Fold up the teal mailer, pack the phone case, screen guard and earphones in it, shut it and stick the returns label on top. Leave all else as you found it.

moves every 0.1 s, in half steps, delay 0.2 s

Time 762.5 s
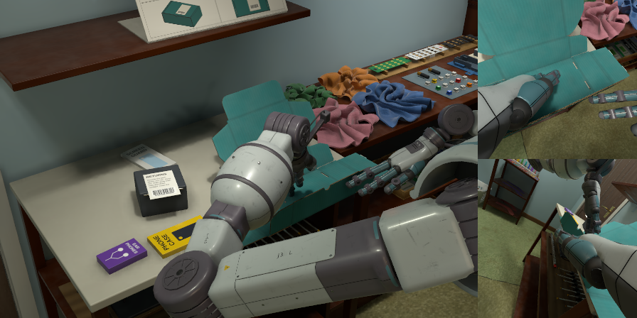C532 R601731575480598495406479472035t572628592i538675623m501691623e742689554 L548714552560578481539451422035t572372592i538323620m506311626e476684439

R577518544502500486500m505499501
R564516554502500488500
R535510536501500492500
hold
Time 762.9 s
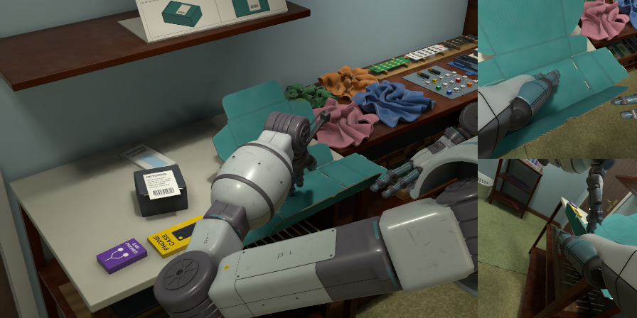C532 R618734582486599497405486471033t572628592i538675623m505689625e751677552 L548714552560577481539451422035t572372592i538323620m506310626e476684439

Lm484511509
R496502503
hold
hold
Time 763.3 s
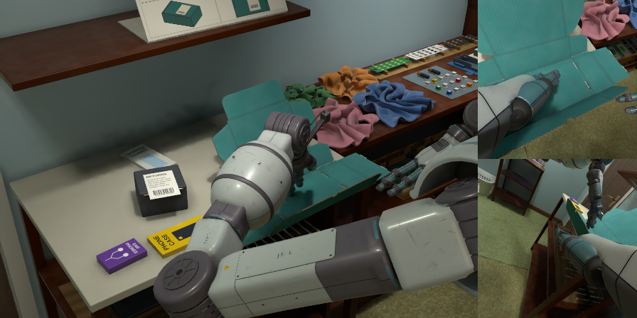C532 R619735583488599497405488471033t572628592i538675623m506689625e752676552 L548714552560578481539451422035t572372592i538323620m506311626e476684439

R496502503
Lm484510509
R496504503
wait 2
R480502529
R463502554
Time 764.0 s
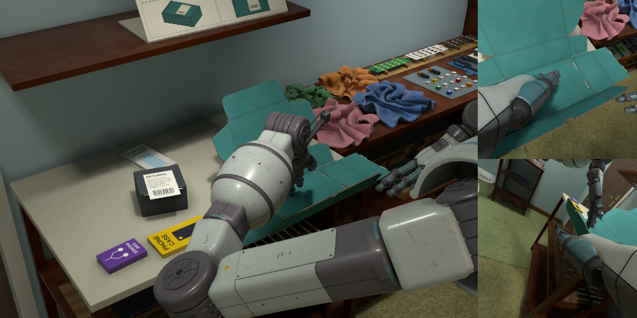C532 R619735583488599497405488471033t572628592i538675623m506689625e751677552 L548714552560578481539451422035t572372592i538323620m506310626e476684439

R454496563
R451488557m500499502 Lm484511509
R441482540
R430484522500500500500
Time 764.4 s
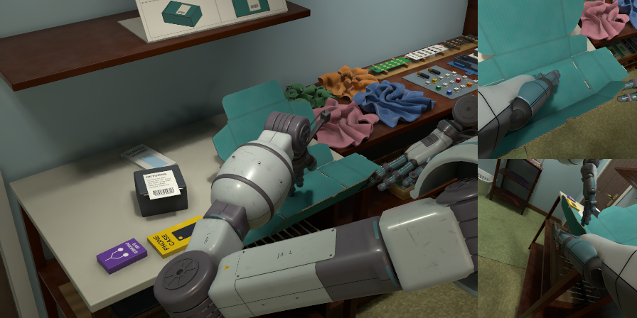C532 R612734593488599496405487471033t572628592i538675623m507689626e740686557 L548714552560578481539451422035t572372592i538323620m506310626e476684439

R425490510500492500500m499502498
R424498504500484500500m499503497
R429508496500474500500
R436514489500468500500m500502498
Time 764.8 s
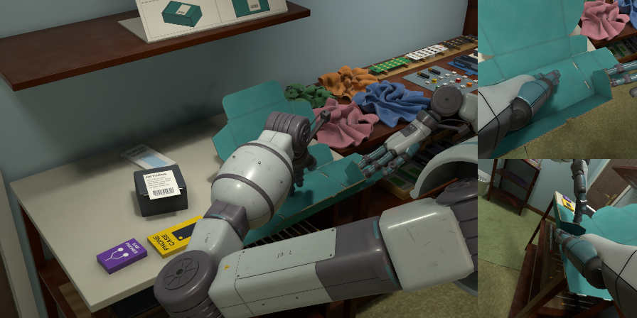C532 R598730597488599496406488467033t572628592i538675623m506688628e724694564 L548714552560578481539451422035t572372592i538323620m506310626e476684439

R449516481500470500500i500503496m500499500
R464518477500474498500i501503495e454510514 Lm485510509
R482514484500484498500i501503495
R494506501i501503494
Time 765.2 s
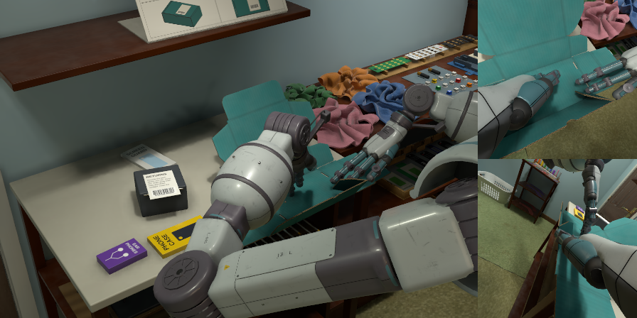C532 R586733594489599493416487448034t572628592i537675623m506690626e710699568 L548714552560578481539451422035t572372592i538323620m506311626e476684439

R502500516t499501500i502503494
R507496533i502503493
R514492555i502503493
R521492564502504500500t499500500i502502494
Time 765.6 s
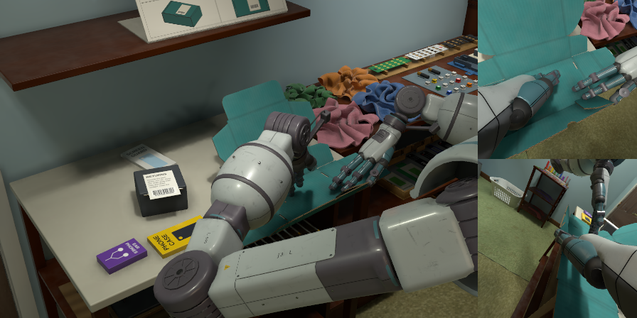C532 R585733594490599492418487444034t572628592i537675622m506689626e708699569 L548714552560578481539451422035t572372592i538323620m506310626e476684439

R533494548502512500500t501500500i501501499
R541498523500520500500t501500500i499498504
R547502508500528500500t501500500
R549504503502530502500i499499503
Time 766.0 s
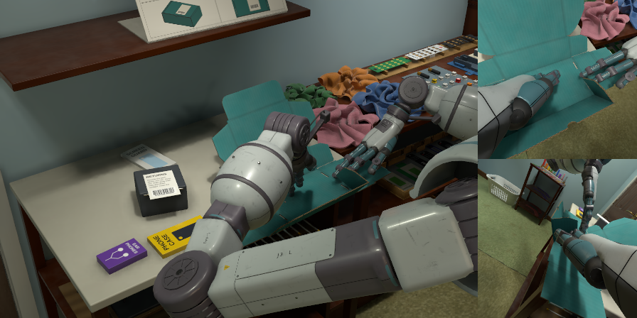C532 R591731605489599494415488449035t572628592i539679616m506689625e713696569 L548714552560578481539451422035t572372592i538323620m506311626e476684439

R541498517507524507500
R529492532512516514500
R521488550515512522500t501500500
R518488558518512526500e541494474
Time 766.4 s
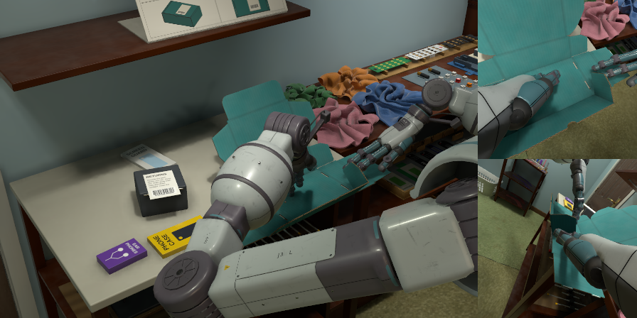C532 R600730607485599499407485465035t573628592i538678619m506689625e728692563 L548714552560577481539451422035t572372592i538323620m506310626e476684439

R508488557509514523500 Lm484510508
R495488551495514519500
R477492539480514515500
R466494531471514510500
